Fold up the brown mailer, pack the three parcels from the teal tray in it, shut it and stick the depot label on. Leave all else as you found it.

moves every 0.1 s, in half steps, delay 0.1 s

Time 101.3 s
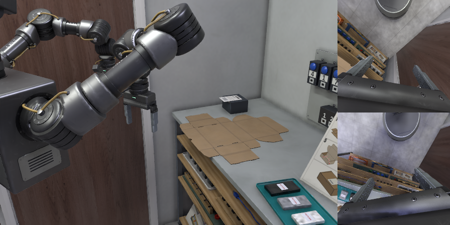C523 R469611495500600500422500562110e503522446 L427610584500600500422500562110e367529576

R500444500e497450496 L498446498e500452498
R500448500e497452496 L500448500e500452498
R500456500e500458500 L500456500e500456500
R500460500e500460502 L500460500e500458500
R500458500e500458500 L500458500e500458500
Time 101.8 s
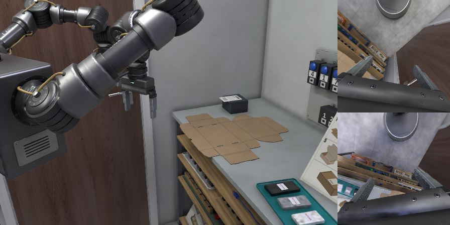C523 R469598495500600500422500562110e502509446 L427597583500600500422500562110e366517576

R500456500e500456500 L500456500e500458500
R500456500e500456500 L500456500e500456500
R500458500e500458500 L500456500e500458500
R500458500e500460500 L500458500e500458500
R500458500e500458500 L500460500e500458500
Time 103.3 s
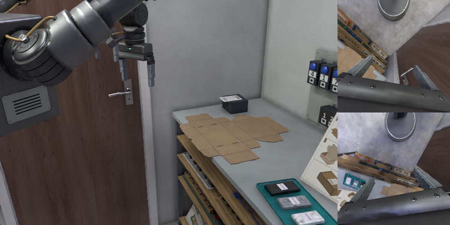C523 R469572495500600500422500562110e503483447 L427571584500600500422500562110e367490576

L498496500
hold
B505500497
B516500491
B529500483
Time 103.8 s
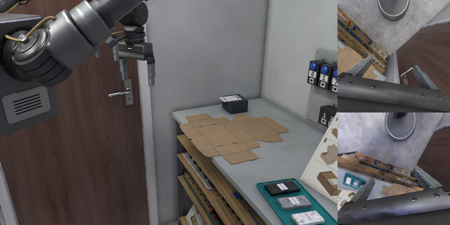C523 R469572495500600500422500563110e503483447 L428571584500600500422500563110e367490577

B541499476
L514508510 B551499471
R511504506 L513506506 B556498469
L506502501 B556498468
B553498470
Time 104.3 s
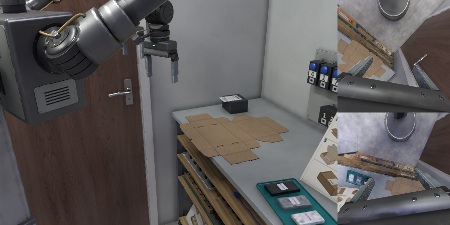C523 R494572505500600500430500571110e521483452 L464572598500600500430500571110e402490597

B547499475
B537499480
B525500486
L494498499 B511500494
B509500492
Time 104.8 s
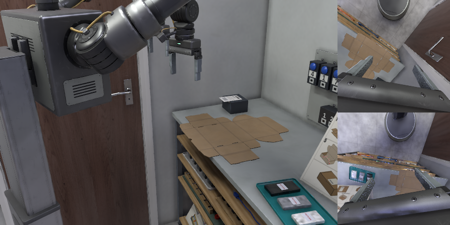C523 R510573510499600500435500576110e533483455 L485572605499600500434500575110e423490608

B517500481
L497496496 B531499467
B543498456
R524510508 L526512508 B552498449
R519508505 L521510505 B556497445
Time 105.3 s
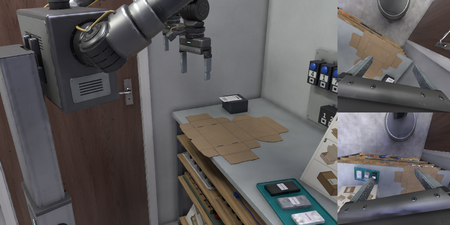C523 R525572505500600500445500584110e542483449 L513571602500600500445500583110e453490614

B556497444
L490492491 B553497446
B546498455
B535499465
B523499478
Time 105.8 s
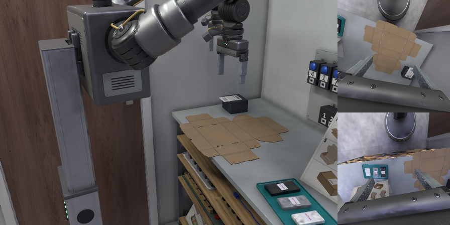C523 R549572496500600500461500592110e555483438 L556571594500600500461500592110e498490617

L493500505 B509499490
R490496504
hold
hold
hold
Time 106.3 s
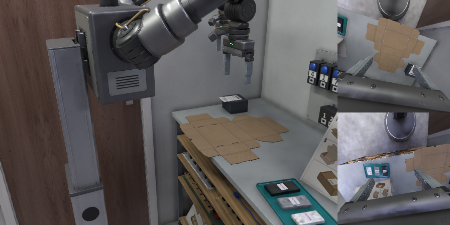C523 R550572496500600500463500593110e556483437 L558571593500600500463500593110e502490617

hold
hold
L500500502
hold
hold
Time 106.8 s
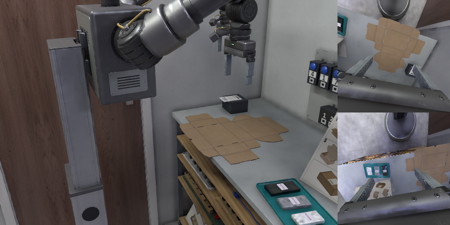C523 R551572496500600500463500593110e556483437 L559571593500600500463500593110e502490617

hold
R500516514500544500491 L502520524508512499488 B500500500
R501530528500588500482 L502540550514524498476
R498536535500608500500e517518544 L503550564516530499500
R496536537500610500478e515518544 L501550567518530497468
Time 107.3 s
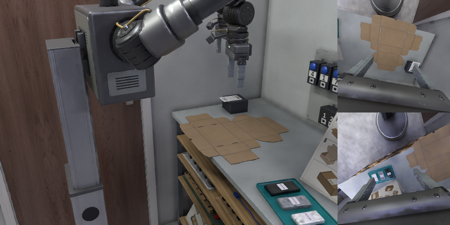C523 R550577500500600500513500599092e559485443 L559578601501600508476493597093e502492619

R494536536500608500500e517522542 L498548561518528497500
R491538534502610500491e517526544 L495548556518528497486
R493540532502608500500e517528544 L498550551516526497500
R497544531500610500491e517532544 L500554551516526497491
R497546533500610500500e515536544 L503556552516524497500
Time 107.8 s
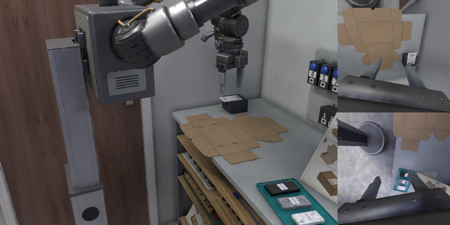C523 R549587509500600500590500543064e563492455 L558591616507597522501478598055e502498624

R496548535500610500491e514538544 L501558553514524498491
R493550534500608500500e514542544 L500558549514522498500e499552533
R493554534500608500490e514546544 L499558545514522498491e498560535
R495556533502608498500e513550542 L501558542514522498500e495562533
R495560533502610498491e511556543 L501562542514522498492e495558529
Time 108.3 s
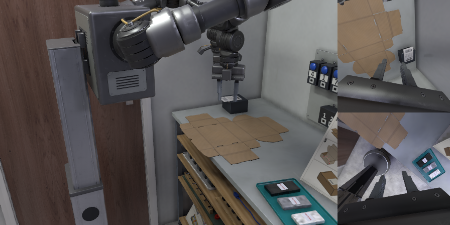C523 R548601518500600500586500448045e567504467 L558607629515594532520466592037e502511631

R495564531500610500500e509558543 L501562540512520498500e493562530
R495568533500610500491 L501562540512518498492e490562528
R495568533500608500500 L501562540512518498500e488564526
R495570533500608500491 L500562538512520498493e489560522
R495574533500608500500 L500562538512518498500e489548516
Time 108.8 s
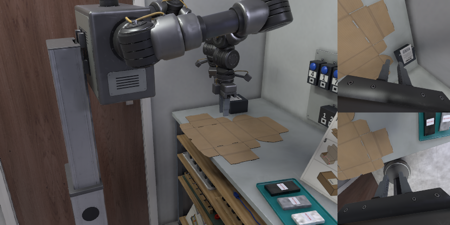C523 R546619527499600500503500400018e568521478 L559624640522590538536456582014e499527638

R495576533500610498491 L502562534512518496494e489550518
R495578531502610498500 L500564535512518496500e483554521
R495580533502610498491 L500564535510518498493e479560520
R495580533500608500500 L500562536510518498500e480554515
R495576531500600500500 L500558535510518498500e482552511
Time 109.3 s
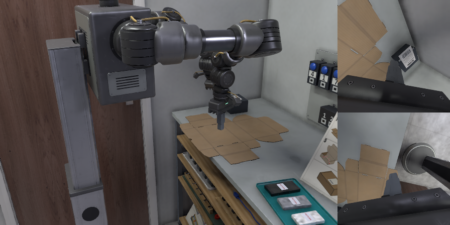C523 R545640536500600500418500443000e566542487 L559640650530585543547448571000e495541642

R495548519502564500500 L499538520
R499514506502524500500
R500500498
L499498496
hold
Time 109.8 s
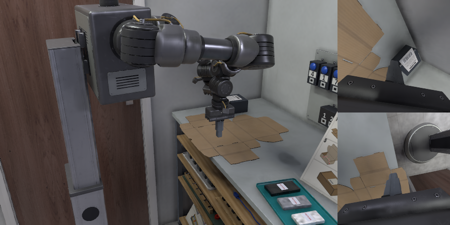C523 R545647538500600500405500469000e565549488 L559645652533584543550446567000e494545643

hold
R500528502 L500530500
R500558500 L500558500
R500572500 L500572500502502500500
R500570502 L504570499e495560485
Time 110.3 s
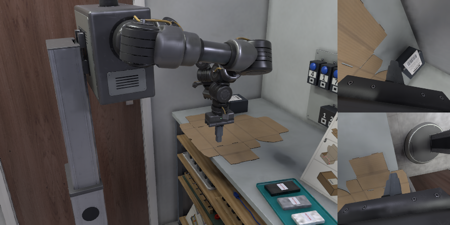C523 R545656538500600500405500469000e563556489 L559655652533584544551446567000e495553640

R498570500 L502570500
R498568500 L498568502
R500552500 L498552500
R500536500 L500534498
R500526500 L500526498
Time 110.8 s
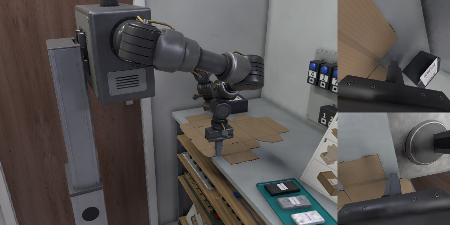C523 R545672539500600500405500469000e558567491 L559670653533584544551445566000e495566635

R498524498 L500524498
R500514500 L498516500
R500506500
R500506500500502500500
hold
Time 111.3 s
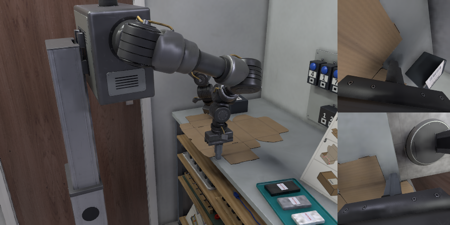C523 R545674538500600500405500469000e557568491 L559673652534583544550445566000e495568633

hold
R504504512 L494504491
R511502516 L490502477
R516500497 L497500458
R518502464e517490471 L511500443
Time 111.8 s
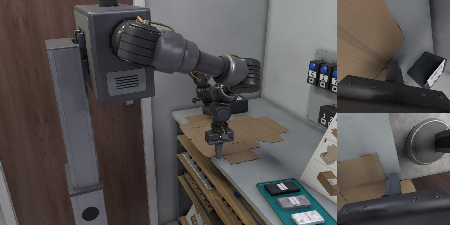C523 R546674540500600500405500470000e557568491 L558673648533583544550444566000e495568634

R517500442 L519500434498502500500
R516500437500502500500 L521500430
R516500437 L521500434498502500500e528504463
R514500441 L520500438498502500500
R513500443 L518500440
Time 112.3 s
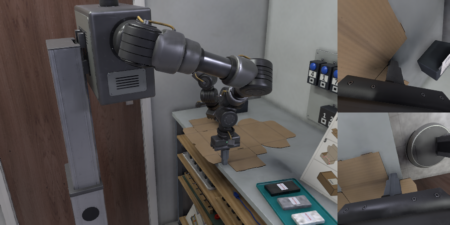C523 R550674524500600501404500471000e563566478 L563673632534584543551445566000e501569625

R511502447 L517502446
R509500466 L510500464
R504500485
R500500498500502500500
R498500502
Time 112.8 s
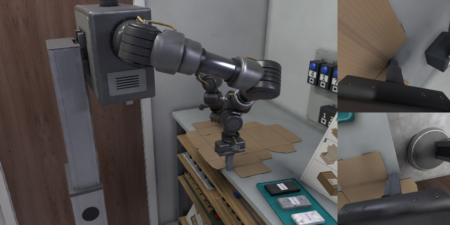C523 R552674517500600500404500471000e565566471 L565673624534584543552445566000e503571620

hold
hold
hold
R504480487500484500500 L496480515501526508500
R509462478500466500500 L489462528503554518500
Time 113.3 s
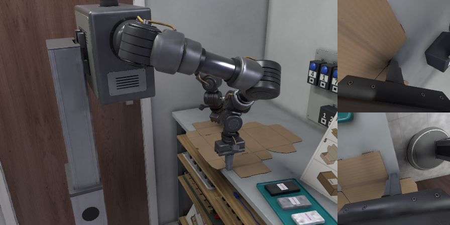C523 R552673516500600500405500467000e566564470 L565671625535584541557446562000e503569622

R522466476500446500500e516452487 L475466531504574526500e472440576
R533482480498434500500e513462492 L463486520505588530500e457462572
R544492483500428500500e507482483 L460498515505594530500e452478565
R547496480500426500500e506490477 L458498515505596530500e454482554
R545496478500426500500e504496475 L460498513505594530500e466482540
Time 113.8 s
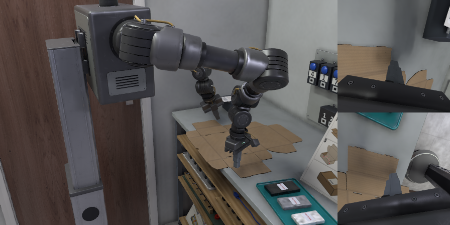C523 R561667511500600500439500421000e569557465 L556667631535592517594465498000e493558640

R547496478500424500500e505492479 L456496514507596531500e476484528
R545496480500426500500e503496479 L454496516507594531500e487488516
R546494482500426500500e503492483 L454496518505594532500e499490504
R545496480500424500500e503498481 L453498520505596532500e509488494
R545502478500430500500e501500484 L455504522507592529500e518492487
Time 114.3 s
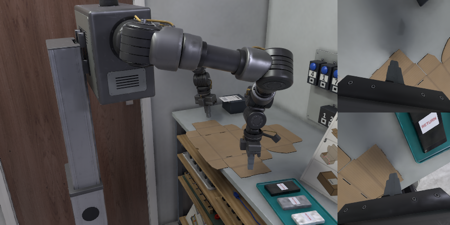C523 R574666505500600500503500400000e570555460 L544666635514599500564491423000e490555644

R535526476500448500500e495522485 L460526525506574523500e517514479
R521546478502470498500e490536489 L470544525503550518500e514536475
R508536485e493528493 L483536517502526510500e507532481
R503512495500498500500e498510498 L495514507
R500500500500500500500 L498500502500502500500
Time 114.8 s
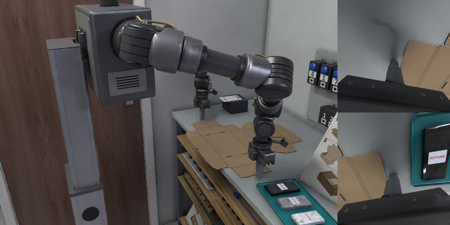C523 R579673501500600500528500404000e568560458 L538673640500600500529500404000e493560639

hold
L500498500
L500502498
R498504500 L499506496
R495508505 L501510492
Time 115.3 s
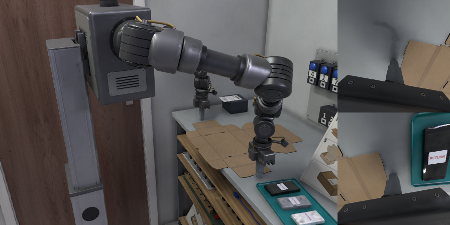C523 R579673501500600500528500404000e568561458 L538673640500600500528500404000e493560639

R494508511 L502508488
R494502515 L503504483
R494502515 L503504481500500500500
R496502513 L505504483
R498502511 L506504485
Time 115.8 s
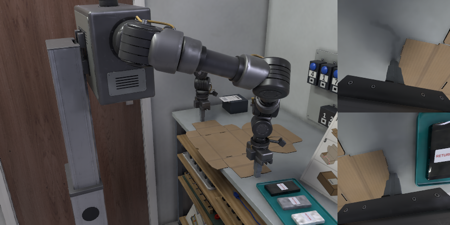C523 R577674504500600500528500404000e568562460 L538674637500600501529501404000e494561638

R500502510 L506504487
hold
hold
R499498508 L504500487
R500494510 L506496487
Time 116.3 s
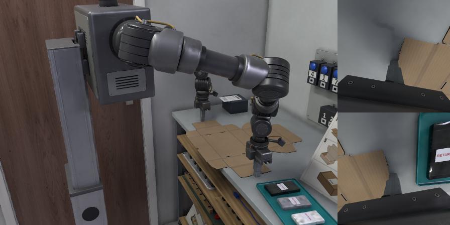C523 R577674504500600499528499404000e568562461 L538674637500600502529502404000e494561638

R498488511 L506488487
R496482513 L506482485
R494478515 L505480483
R495476517 L505478481
R495476519 L507478479
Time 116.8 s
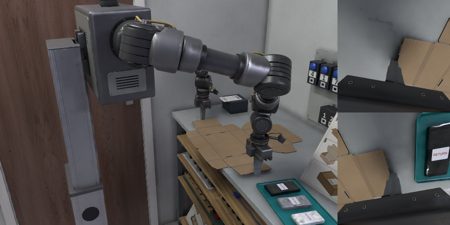C523 R577670504501600498528498404000e569559461 L538670636500600502529502404000e494557639

R494476523 L508476476
R492476528 L510478472
R491476532 L511478468
R490478536 L512480463
R490480540 L513482459
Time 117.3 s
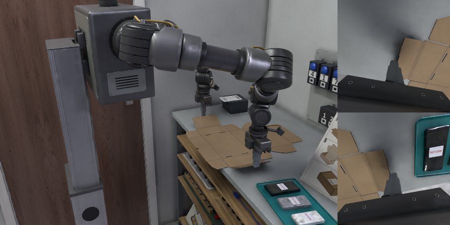C523 R576663507501600498528498404000e570555462 L539663633500600503529503404000e494553641

R489482542 L513484459
R489488540 L513488459
R493498530 L510500472
R498506512 L506508487
R503510495 L499512506
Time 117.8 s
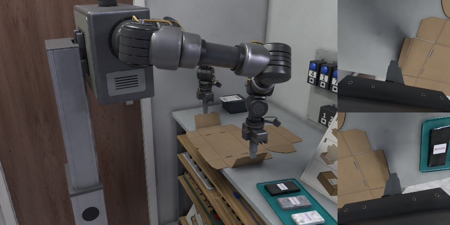C523 R575658513501600499528499404000e570552465 L541658628500600501529501404000e496550640

R507508481 L495510521
R510500474 L494500527
R514488477502500498500 L500488524500500498500
R537480502504500489500 L533480517502500488500
R562482532507500479500 L570482507507500479500
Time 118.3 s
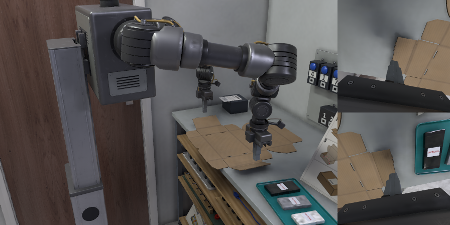C523 R579657509503600501528500404000e571551460 L542657633503600501529500404000e493549643

R576494552506500475500e497494541 L591494497508500476500
R573508561506500477500 L593508488506500477500
R563524562505500481500 L586524482505500481500
R548538559504500485500 L571538476504500485500
R524558545503500491500 L547558476502500489500
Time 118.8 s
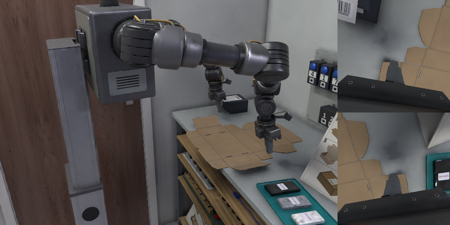C523 R596660524521598506528500404000e568555473 L565660630521598506529500404000e501555633

R507570527 L521570480
R498552512502500498500 L504552487502500498500
L501520494
R498502500
L498500498
